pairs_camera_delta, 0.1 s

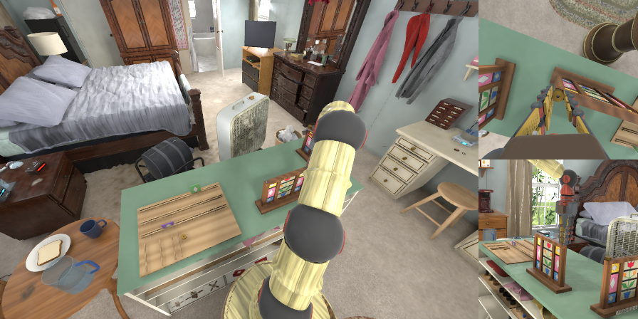R 384 23 982, -1 72 69, -70 49 -52, 24. Base. Camera 950, 0 -72 -69

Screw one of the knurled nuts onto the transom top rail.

position x=+1 y=+0 z=+2 rotation rx=-0.1 ry=+20.6 rz=+19.0 grip=-24 | base forward=+0 left=+0 turn_left=+0.0
